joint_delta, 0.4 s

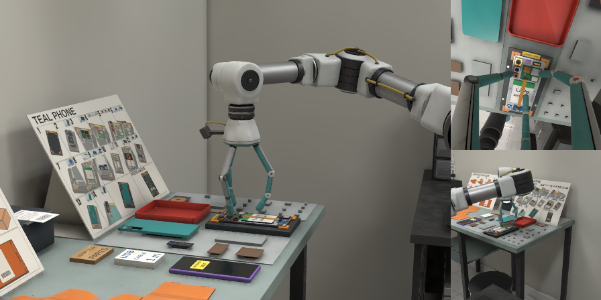R joints 121 42 -103 93 -76 88 -24, 589 -143 43, -1 1 -100, -29 -96 0, 66, tips 0 -39 199, 34 20 200, -35 20 200. Torso joints 186. Base. Camera 153 1343 476, 30 -93 -19, -95 -30 0

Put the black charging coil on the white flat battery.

R485469480296498511682495t500502500i499499499m502499500 B500500500
